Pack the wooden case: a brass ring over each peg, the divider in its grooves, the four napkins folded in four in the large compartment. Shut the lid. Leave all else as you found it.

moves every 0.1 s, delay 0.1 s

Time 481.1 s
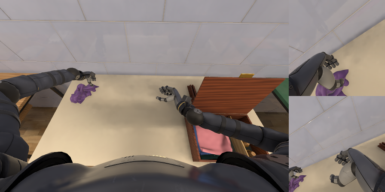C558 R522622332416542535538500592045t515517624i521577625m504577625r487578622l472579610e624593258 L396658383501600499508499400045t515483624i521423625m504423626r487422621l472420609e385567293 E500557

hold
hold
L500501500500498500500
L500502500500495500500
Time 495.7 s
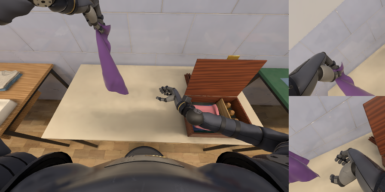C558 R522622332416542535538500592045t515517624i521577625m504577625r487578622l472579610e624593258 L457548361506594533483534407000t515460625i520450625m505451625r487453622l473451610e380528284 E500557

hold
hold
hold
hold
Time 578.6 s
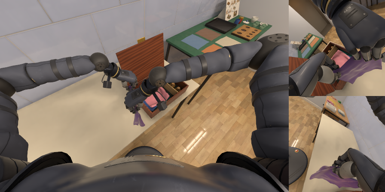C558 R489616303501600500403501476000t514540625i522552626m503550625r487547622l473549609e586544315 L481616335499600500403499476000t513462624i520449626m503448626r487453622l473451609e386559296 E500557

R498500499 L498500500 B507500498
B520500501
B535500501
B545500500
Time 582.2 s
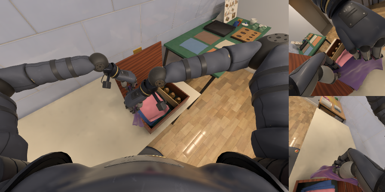C558 R488616303501600500403501476000t514540625i522552626m503550625r487547622l473549609e586544315 L480616335499600500403499475000t513462624i520449626m503448626r487453622l473451609e387560296 E500557

R502500499500498500500 L500500499500498500500
R504501499500496500500 L500501497500496500500
R508502499500493500500 L500502495500493500500
R510502498500491500500 L501502494500491500500
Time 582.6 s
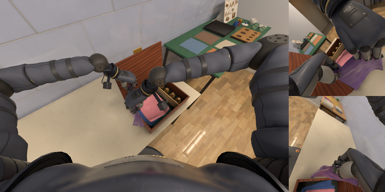C558 R489617303501600500404501473000t514540625i522552626m503550625r487547622l473549609e587545315 L480617335499600500404499473000t513462624i520449626m503448626r487453622l473451609e386560295 E500557

R511503497500490500500 L501502492500490500500
R512503498500489500500 L501503492500489500500
R512503498500489500500 L500503492500489500500
R512504498500489500500 L500503492500490500500
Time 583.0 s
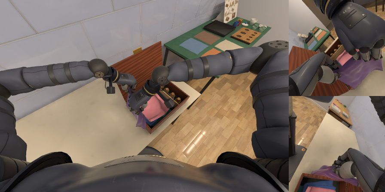C558 R495618302501600500410501456000t514540625i522552626m503550625r487547622l473549609e592550313 L481618331500600500410499456000t513462624i520449626m503448626r487453622l473451609e384560293 E500557

R512504499500489500500 L501504493500490500500
R512504500500490500500 L503504494500490500500
R514507502499491501500 L506507497500490501500
R516511505499492501500e509507495 L509512501499492502500
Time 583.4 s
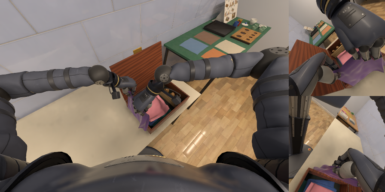C558 R500620302500600501418500443000t514540625i522552626m503550625r487547622l473549609e595554311 L481620329500600500418499443000t513462624i520449626m503448626r487453622l473451609e385563294 E500557

R518515510499494501500 L513516507499494502500
R520517513499496502500 L516518511499495502500
R521519515498497502500 L519519514498497503500
R521519517498498502500 L520518516498499503500
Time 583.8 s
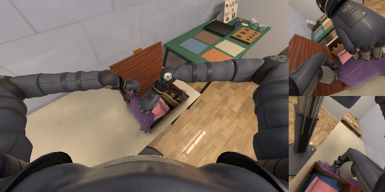C558 R508627307497600499423497436000t514540625i522552626m503550625r487547622l473549609e600559308 L487627332497600497424496436000t513462624i520449626m503448626r487453622l473451609e394568300 E500557

R521518517498499503500 L520517516498499503500e526505517
R520517517498500503500 L520517516498499503500e526504516
R519517516497500503500 L519517516498500503500
R518518515497500503500 L517518515498500503500
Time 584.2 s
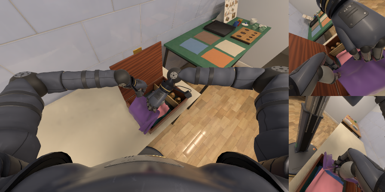C558 R517635314493600495424491435000t514540625i522552626m503550625r487547622l473549609e604565304 L496635339492599493425489435000t513462624i520449626m503448626r487453622l473451609e406571307 E500557

R517519515498500503500 L516519514498500503500
R515520514498500503500 L515520513498500503500
R515520513497500503500 L515519513498500503500
R515520512497500502500e497510499 L514519512497500503500
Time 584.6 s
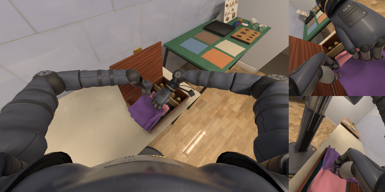C558 R523642320489599491425485436000t514540625i522552626m503550625r487547622l473549609e605570302 L502642345487599490425484436000t513462624i520449626m503448626r487453622l473451609e414574310 E500557

R514519512498500502500e496509500 L514518513498500502500
R514517513498500503500e496510499 L514516513498500502500
R515515513 L514514512498500502500
R515513512499500502500 L514513512499500502500
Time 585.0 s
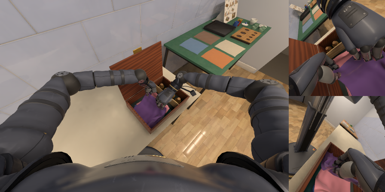C558 R529650325484598487426479436000t514540625i522552626m503550625r487547622l473549609e603575301 L508650350483598486426478437000t513462624i520449626m503448626r487453622l473451609e426577313 E500557

R514513511498500502500 L514512512499500502500
R513512511 L513510511499500502500
R509509509499500501500 L510508508
R506505506 L506505506
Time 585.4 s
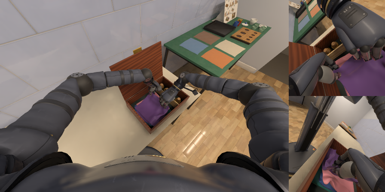C558 R536657331481597484426476437000t514540625i522552626m503550625r487547622l473549609e600579301 L515656356480596483427474437000t513462624i520449626m503448626r487453622l473451609e439580314 E500557

R503502502 L503502503500500500500
hold
L500500499
hold
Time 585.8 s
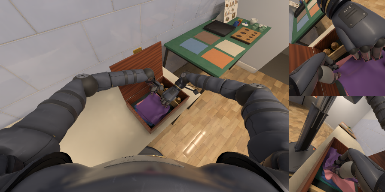C558 R537657332481597484427475437000t514540625i522552626m503550625r487547622l473549609e600580301 L516657357480596483427474437000t513462624i520449626m503448626r487453622l473451609e440581314 E500557

hold
hold
R500500500t504528487i497484493m502493496 Lt505472488i499517493m502509495r500500499
Rt502517493i498492496m501498498r500504500l499504500 Lt504483494i500509496m501504497r500497500l500496500
Rt501503499i498500499m500503500r500507500l500506500 Lt502495499i500498500m500499499r500493500l500494500
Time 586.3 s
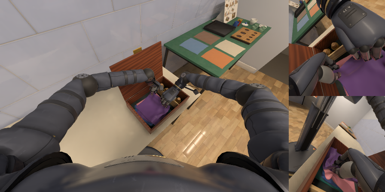C558 R537658332481597484426475437000t515540625i522552626m504550625r487547622l473549609e600580301 L516657357480596483427474437000t514462625i522449626m504448626r487452622l473451609e440581314 E500557

Rt500498500i499503500m500505500r500508500 L500500501t501499500i499492501m500497499r500493500l499494500
Ri499502499m500504500l500505500 Li500490501l500495500
Rt501498500m500503500 Lt502498499i500490500
Rm500501500 Li500493500l500498500
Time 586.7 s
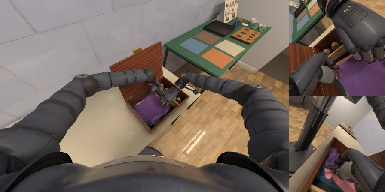C558 R537658332481597484427475437002t515538625i521555625m504556625r487556622l472557609e600580301 L516658357480596483427474437003t515462624i521443627m504444625r487445622l473443609e440581314 E500557

Li500500499l500499500
R500500501t500498500i500503501m500502500r500503500l500503500 Lt500503500i500501498m500498500r500497500l500497500
Li500502499
R499500501t500495500i500505500m500504500r500505500l500505500 L500500501t500505500i500497499m500495500r500495500l500495500
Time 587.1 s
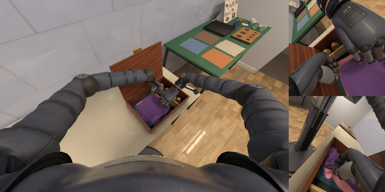C558 R537658332481597484426475437005t515537624i521557626m504557625r487557622l472559609e600580302 L516658357480596483427474437005t515462624i521442625m504443625r487443622l473441609e440581314 E500557

R499500501r500503500 Li500497500
R500500501t500495500i500505500m500505500r500505500l500505500 L499500501t500505500i500495500m500495500r500495500l500495500
L499500501
R500501501t500495500i500505500m500505500r500505500l500505500 L500501501t500506500i500495500m500495500r500495500l500495500
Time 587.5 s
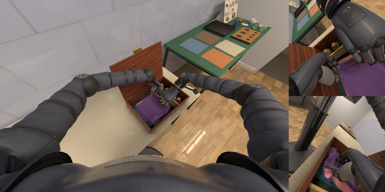C558 R537658333481597484427475437016t515531624i521563626m504562625r487563622l472565609e599580302 L516658357480596483427474437016t515468624i521437625m504438625r487437622l473435609e441581314 E500557

L500501501
R500500501t500495500i500505500m500505500r500505500l500505500 L500500502t500506500i500495500m500495500r500495500l500495500
R500499502m500504500 L500499502
R501497503t500495500i500504500m500505500r500504500l500504500 L501497502t500504500i500496500m500496500r500496500l500496500
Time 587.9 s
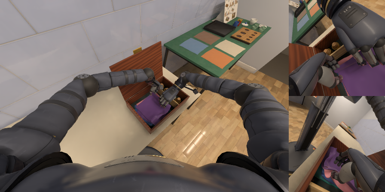C558 R537658333481597484426475437027t515526624i521568626m504568625r487569622l472570609e599580302 L516658358480596483427474437027t515474624i521432625m504432625r487432622l473430609e441581314 E500557

R503495503m500503500 L502495503
R505491504i500503500m500502500r500502500l500503500 L504491504t500503500i500497500m500497500r500497500l500497500
R506487506m500501500 L506488505
R507484506t501498500m500502500r500502500l500502500e505489501 L507485506m500498500l500498500
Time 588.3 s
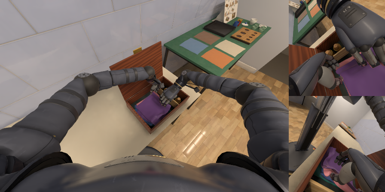C558 R539654335481597484426475437033t514523624i521572625m504571625r487571622l472574609e600578302 L518654360480596483427474437034t515478624i521429625m504429625r487428622l473426609e443579314 E500557

R507481504m500501500e507486501 L507482505501500499500i500499500e503488504
R505479502501500498500t500499500 L505478502502500498500
R502476500503501496500 L502476499502500497500
R501473498503502496500 L498474495503500496500
